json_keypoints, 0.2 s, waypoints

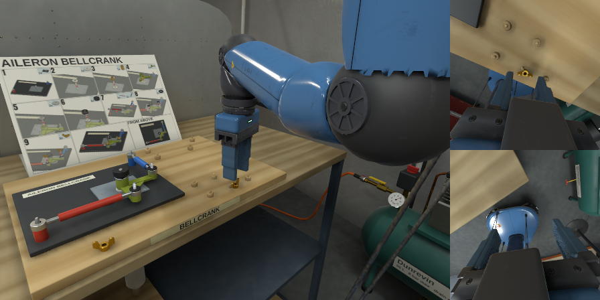R 418 -195 132, 0 0 -100, 0 -100 0, 94. L 363 209 62, 0 0 -100, 61 -79 0, 42. Camera -108 415 308, 87 -33 -37, -35 -94 2
{"right": {"points": [417.5, -195.1, 251.5, 417.6, -138.0, 131.6, 417.5, -252.0, 131.5]}, "left": {"points": [362.3, 208.8, 182.0, 381.4, 184.5, 62.0, 343.7, 233.2, 61.9]}}

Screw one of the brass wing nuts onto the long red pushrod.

{"right": {"points": [417.4, -195.2, 251.6, 417.5, -138.2, 131.6, 417.3, -252.2, 131.6]}, "left": {"points": [362.5, 208.8, 167.7, 382.0, 184.8, 47.7, 343.4, 232.8, 47.7]}}
